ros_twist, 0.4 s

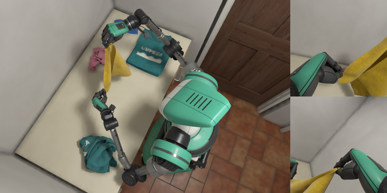R 564 -133 1289, 42 55 -72, 36 63 69, 0, tips 15 43 124, 22 49 125, 7 50 125, -12 47 122, -28 48 109. L 539 28 1055, 23 -88 -42, -97 -17 -18, 0, tips 15 -43 124, 22 -49 125, 4 -48 126, -12 -47 121, -28 -49 109. Base. Camera 142 349 2187, 14 -33 -93, -90 -43 2

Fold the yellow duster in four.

right_twist: {linear: {x: 0.019, y: -0.046, z: -0.064}, angular: {x: 0.01, y: 0.17, z: -0.30}}
right_gripper: {position: 0.000}
right_thumb: {thumb_x: 0.000, thumb_y: 0.000, thumb_z: 0.000}
right_index: {index_x: 0.000, index_y: 0.000, index_z: 0.000}
right_middle: {middle_x: 0.000, middle_y: 0.000, middle_z: 0.000}
right_ring: {ring_x: 0.000, ring_y: 0.000, ring_z: 0.000}
right_little: {little_x: 0.000, little_y: 0.000, little_z: 0.000}
left_twist: {linear: {x: 0.033, y: 0.058, z: 0.039}, angular: {x: 0.47, y: -0.17, z: 0.00}}
left_gripper: {position: 0.000}
left_thumb: {thumb_x: 0.000, thumb_y: 0.000, thumb_z: 0.000}
left_index: {index_x: 0.000, index_y: 0.000, index_z: 0.000}
left_middle: {middle_x: 0.000, middle_y: 0.000, middle_z: 0.000}
left_ring: {ring_x: 0.000, ring_y: 0.000, ring_z: 0.000}
left_little: {little_x: 0.000, little_y: 0.000, little_z: 0.000}
cmd_vel: {linear: {x: 0.000, y: 0.000}, angular: {z: 0.000}}
